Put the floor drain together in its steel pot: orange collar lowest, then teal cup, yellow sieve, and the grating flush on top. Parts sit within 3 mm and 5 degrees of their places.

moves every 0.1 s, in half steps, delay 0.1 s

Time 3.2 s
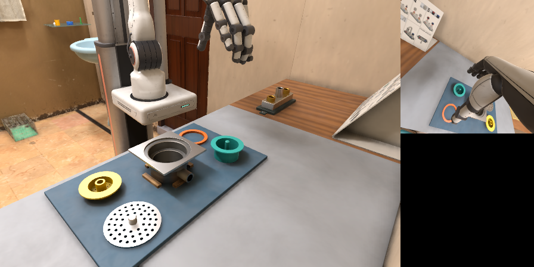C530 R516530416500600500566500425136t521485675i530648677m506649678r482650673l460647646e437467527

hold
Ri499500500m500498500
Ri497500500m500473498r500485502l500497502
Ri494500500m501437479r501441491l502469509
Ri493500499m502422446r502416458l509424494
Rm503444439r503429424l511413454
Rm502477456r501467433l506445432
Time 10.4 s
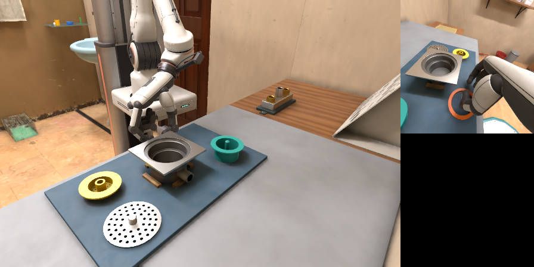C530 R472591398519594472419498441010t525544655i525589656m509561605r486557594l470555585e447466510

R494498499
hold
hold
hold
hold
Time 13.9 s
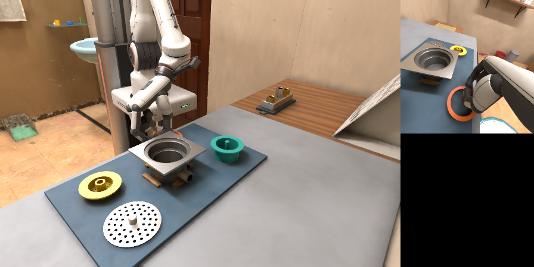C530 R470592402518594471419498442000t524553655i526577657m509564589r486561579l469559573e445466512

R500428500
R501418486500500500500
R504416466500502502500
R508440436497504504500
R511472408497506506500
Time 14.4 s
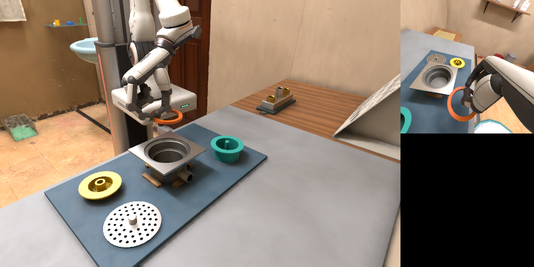C530 R471573397517594470418496443000t524553655i526577657m509564589r486561579l469559572e441466520

R513492399497506508500
R512498401495506505500
R510498414493506505500
R509500430
R507506452495502503500
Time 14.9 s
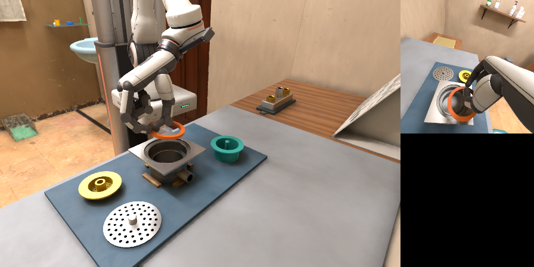C530 R474571370510594467416491447000t524553655i526577657m509564589r486561579l469559572e453468496

R501512470
R501510486496502501500
hold
hold
hold
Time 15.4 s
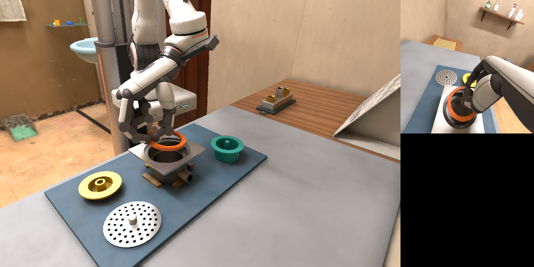C530 R474573366509593466415489448000t524553655i526577657m509564589r486561579l469559572e455469492

hold
hold
hold
hold
hold
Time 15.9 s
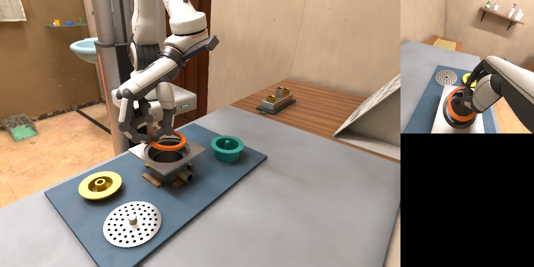C530 R474573366509593465415489448000t524553655i526577657m509564589r486561579l469559572e455469492

hold
R500498502
hold
hold
R498498502
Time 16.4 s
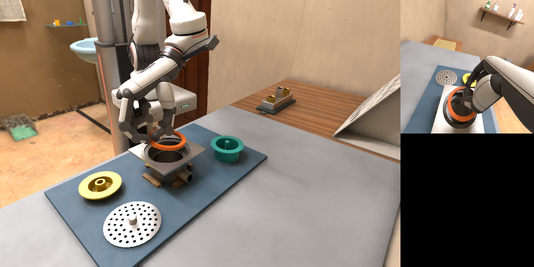C530 R474573366509593465415489448000t524553655i526577657m509564589r486561579l469559572e455469492

hold
Rt502509495i501494497
R500500502498500502500
R502502502495498503500
R502504502493498503500
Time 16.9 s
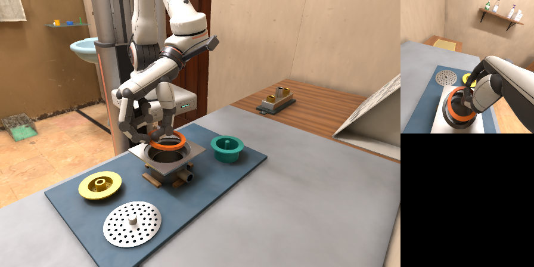C530 R474573366508593464416487448000t524553655i526577657m509564589r486561579l469559572e455469492

R500504502493500503500
R500504502493500505500
R502504500493500505500
R502506500493500505500
R500508502493498503500
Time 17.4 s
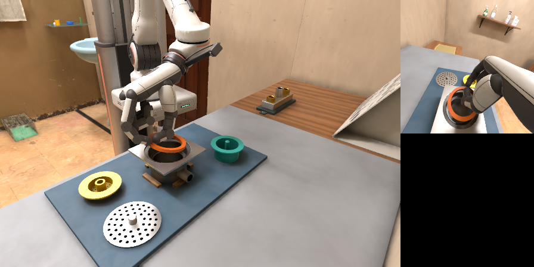C530 R474575365504591458416480449000t524553655i526577657m509564589r486561579l469559572e456469491

R500514502496498501500
R500516502498500502500
R500520502
R500518502
R502518502
